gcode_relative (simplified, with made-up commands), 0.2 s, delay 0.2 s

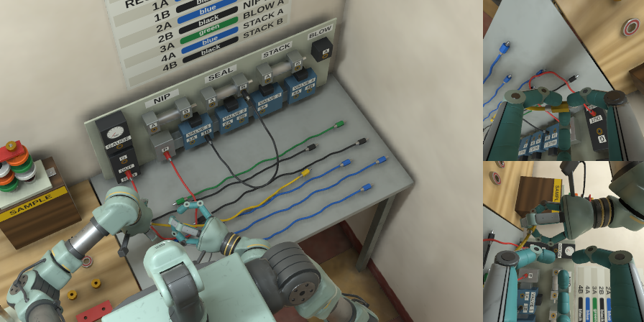R 403 -104 237, 82 57 0, 25 -37 90, 29, tips 0 -23 133, 20 11 133, -20 11 133. L 461 -30 149, 19 -16 -97, 20 97 -12, 13, tips 0 15 129, 12 -4 130, -15 -7 131. Base. Camera -335 74 1761, 45 -23 -86, -46 -89 -1

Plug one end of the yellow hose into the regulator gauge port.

T1 G91 G1 X0.0 Y0.0 Z0.0 A0.0 B0.0 C0.0 S29.0
T2 G91 G1 X14.5 Y-4.9 Z7.5 A-0.2 B0.5 C-7.1 S0.4
